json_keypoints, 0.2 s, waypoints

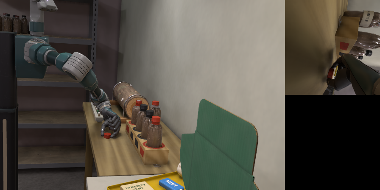R 402 -415 12, -41 -74 -54, 88 -48 -2, 18, tips 14 24 125, 15 69 126, 6 44 66, -10 42 59, -22 41 53. Base. Camera 201 -1799 489, 24 95 -20, 97 -23 7
{"arm": {"points": [451.0, -327.0, 76.9, 385.0, -406.3, 12.6, 418.8, -424.5, 12.0], "thumb": [14.1, 23.6, 124.6], "index": [15.0, 69.5, 126.1], "middle": [6.2, 44.5, 66.4], "ring": [-10.3, 41.7, 58.9], "little": [-21.6, 41.0, 53.1]}, "base": [0.0, 0.0, 0.000]}

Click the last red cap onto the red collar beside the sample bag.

{"arm": {"points": [451.3, -327.2, 79.0, 384.2, -405.9, 14.7, 420.2, -425.4, 14.1], "thumb": [14.2, 21.6, 124.5], "index": [15.0, 71.4, 126.0], "middle": [6.2, 44.0, 66.8], "ring": [-10.1, 41.5, 59.1], "little": [-21.1, 41.0, 53.0]}}
